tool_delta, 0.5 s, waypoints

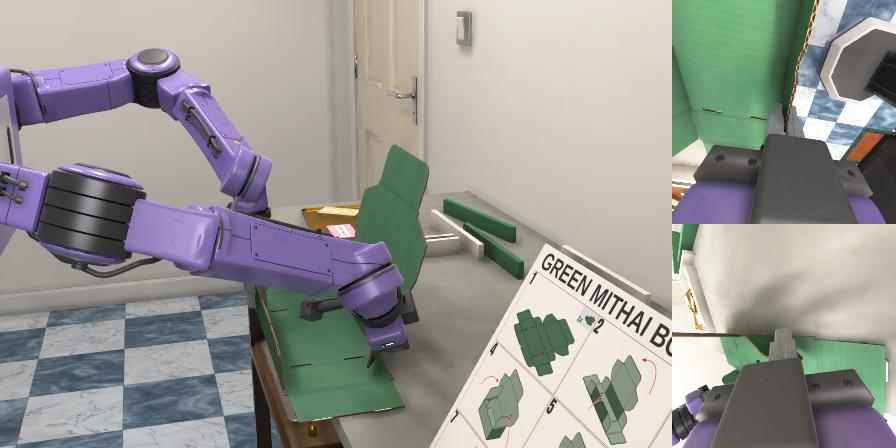R 69 488 1088, 21 72 66, 16 64 -75, 0. L -144 494 1293, 3 100 1, -98 3 -21, 7. Base. Camera 539, -1 27 96, 100 3 0

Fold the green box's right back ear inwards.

R464445523481502493500 L499500503499500500493 B500500499
